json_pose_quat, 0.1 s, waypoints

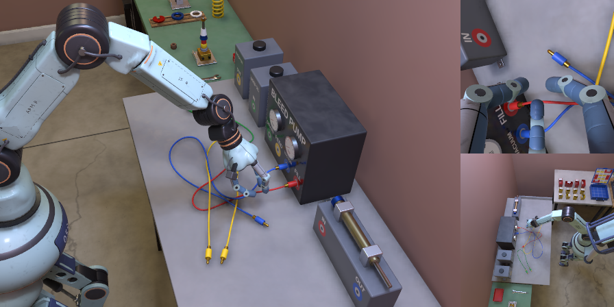R 594 -53 960, 43 -30 -85, -53 68 -51, 25, tips 0 -20 147, 18 10 147, -18 10 147. Base. Camera 363 -894 1931, 13 70 -70, 99 -17 1
{"arm": {"position": [0.594, -0.053, 0.960], "rotation": [0.158, -0.333, 0.902, -0.223], "gripper": 0.025, "thumb": [0.000, -0.020, 0.147], "index": [0.018, 0.010, 0.147], "middle": [-0.018, 0.010, 0.147]}, "base": [0.000, 0.000, 0.000]}

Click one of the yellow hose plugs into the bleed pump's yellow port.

{"arm": {"position": [0.580, -0.065, 0.959], "rotation": [0.110, -0.235, 0.935, -0.240], "middle": [-0.018, 0.011, 0.147]}}
